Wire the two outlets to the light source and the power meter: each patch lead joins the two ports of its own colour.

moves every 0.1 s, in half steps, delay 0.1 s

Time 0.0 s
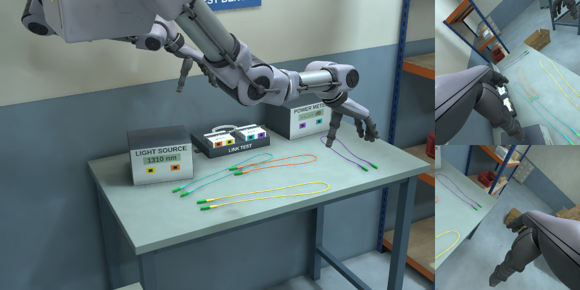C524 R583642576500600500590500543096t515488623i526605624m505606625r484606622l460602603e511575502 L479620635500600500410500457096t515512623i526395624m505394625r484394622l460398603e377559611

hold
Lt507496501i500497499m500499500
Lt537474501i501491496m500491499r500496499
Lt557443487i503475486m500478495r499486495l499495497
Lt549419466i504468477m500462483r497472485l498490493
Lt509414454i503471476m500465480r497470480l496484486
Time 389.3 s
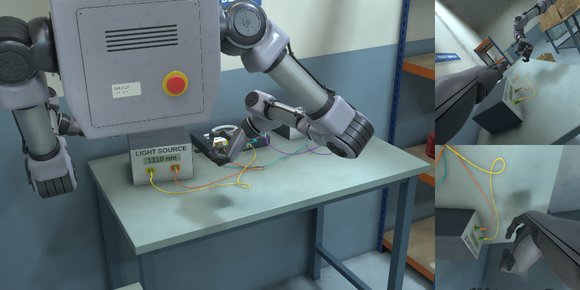C524 R487658603405508530499596471010t516528608i522564610m505544574r489540566l473538559e569616522 L411658602540590516415543469030t556396574i530357597m505346602r480355598l456378585e401634517

hold
R500500502
R500500504
hold
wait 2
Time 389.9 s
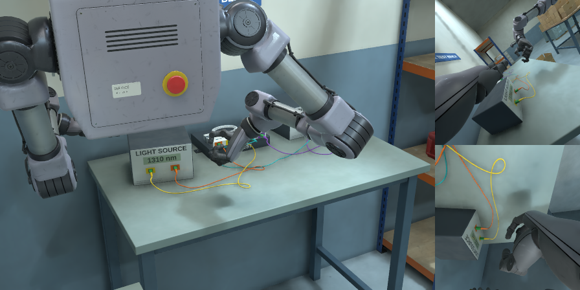C524 R486658603405508530499596471010t516528608i522564610m505544574r489540566l473538559e569616522 L411658603540590516415543469030t556396574i530357597m505346602r480355598l456378585e401634517

hold
hold
hold
hold
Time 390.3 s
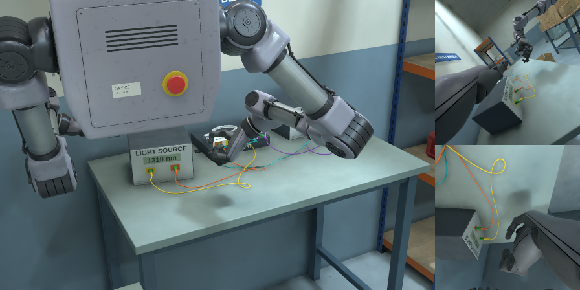C524 R487658603405508530499596471010t516528608i522564610m505544574r489540566l473538559e569616522 L411658602540590516415543469030t556396574i530357597m505346602r480355598l456378585e401634517

hold
hold
hold
hold
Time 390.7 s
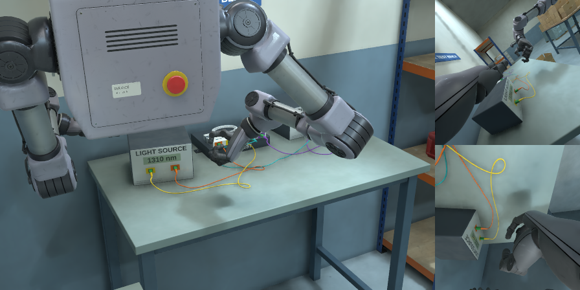C524 R487658603405508530499596471010t516528608i522564610m505544574r489540566l473538559e569616522 L411658602540590516415543469030t556396574i530357597m505346602r480355598l456378585e401634517

done
